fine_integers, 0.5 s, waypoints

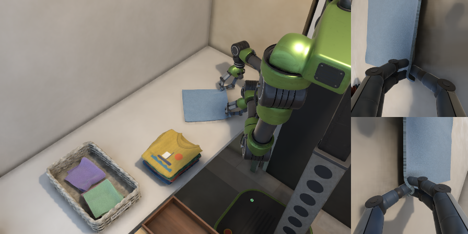R 536 -278 849, 24 60 -76, 54 57 62, 0, tips 0 -4 141, 12 4 143, -12 4 144. L 402 -132 850, 60 19 -78, -59 -55 -59, 0, tips 0 8 142, 12 -9 145, -12 -7 144. Base. Camera -140 978 2050, 44 -54 -72, -77 -64 1
53618,-27757,84855,9744,27512,10706,0,0,-401,14084,1152,360,14338,-1151,386,14373,40184,-13152,85006,-23282,11409,-6686,0,0,765,14232,1151,-923,14547,-1152,-750,14423,0,0,0

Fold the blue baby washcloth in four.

53429,-28019,84906,9899,27525,10415,1327,0,-1749,14618,1151,1543,14677,-1151,1546,14715,39994,-13265,85100,-23437,11358,-6565,0,0,1008,14377,1152,-1035,14586,-1151,-1103,14583,1,-7,-5
